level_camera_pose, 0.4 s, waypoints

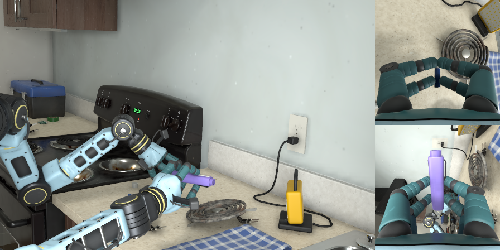R 15 331 1057, 51 -10 86, 6 100 8, 16, tips 19 -17 130, 19 16 131, -19 17 131, -19 -16 130. L -18 428 1350, 70 71 11, 51 -38 -77, 0, tips 19 6 108, 19 -7 108, -19 -11 108, -19 11 109. Camera 514, 1 19 98, 100 -4 0
R504583514551490586506600508016t500500500i500500500m500500500r500500500 L495607587570571511551462423000t500500500i500500500m500500500r500500500

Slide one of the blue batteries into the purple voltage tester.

R503584513545498589523597491002t500526487i500458470m500458470r500541470 L499604581565576502566445449000i500501500m500502499r500498499
